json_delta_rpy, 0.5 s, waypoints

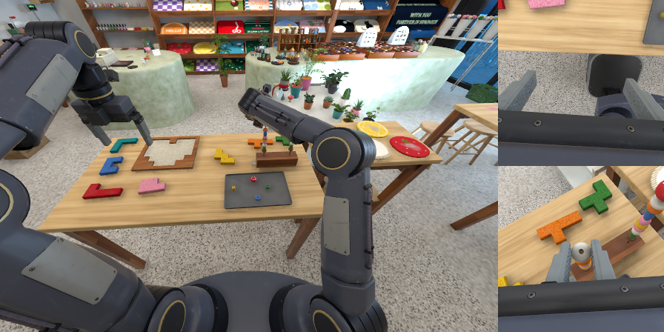R 698 -80 271, 64 -30 -71, -42 -91 0, 24. L 433 342 377, 0 0 -100, 0 -100 0, 110. Camera 53 0 670, 69 -1 -73, -1 -100 0

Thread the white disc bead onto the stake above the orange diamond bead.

{"right": {"position": {"x": 0.1, "y": -0.4, "z": -15.6}, "grip": 0.33}, "left": {"position": {"x": -0.1, "y": -0.2, "z": 0.0}, "rotation": {"roll": 0.0, "pitch": -0.1, "yaw": 0.0}}}
